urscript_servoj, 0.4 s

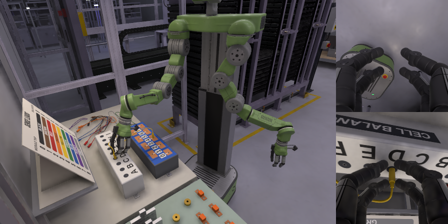R joints -11 28 31 48 24 -100 -44, 721 -104 951, 42 -4 -90, 9 100 0, 8, tips 18 -13 146, 18 11 146, -18 12 146, -18 -13 146. L joints 104 -28 48 55 154 89 -102, 11 487 667, 0 0 -100, 89 46 0, 26, tips 18 21 147, 18 -21 147, -18 -21 147, -18 21 147. Torso joints 742. Base. Camera 1122 605 1586, -65 -58 -49, -64 76 -6
servoj([-0.1918, 0.4810, 0.5493, 0.8414, 0.4130, -1.7408, -0.7639]) # right
rq_move(239) # right
set_thumb([0.018, -0.013, 0.146]) # right
set_index([0.018, 0.011, 0.146]) # right
set_middle([-0.018, 0.012, 0.146]) # right
set_ring([-0.018, -0.013, 0.146]) # right
servoj([1.8088, -0.4900, 0.8380, 0.9555, 2.6870, 1.5474, -1.7799]) # left
rq_move(202) # left
set_thumb([0.018, 0.021, 0.147]) # left
set_index([0.018, -0.021, 0.147]) # left
set_middle([-0.018, -0.021, 0.147]) # left
set_ring([-0.018, 0.021, 0.147]) # left
set_torso([0.742])
set_base([0.000, 0.000, 0.0000])

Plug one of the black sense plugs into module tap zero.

servoj([-0.1408, 0.3284, 0.6888, 0.9350, 0.5039, -1.8881, -0.5806]) # right
rq_move(223) # right
set_thumb([0.018, -0.016, 0.146]) # right
set_index([0.018, 0.016, 0.147]) # right
set_middle([-0.018, 0.016, 0.147]) # right
set_ring([-0.018, -0.017, 0.147]) # right
servoj([1.8107, -0.4893, 0.8372, 0.9546, 2.6880, 1.5463, -1.7817]) # left
rq_move(203) # left
set_base([0.000, 0.000, -0.0001])
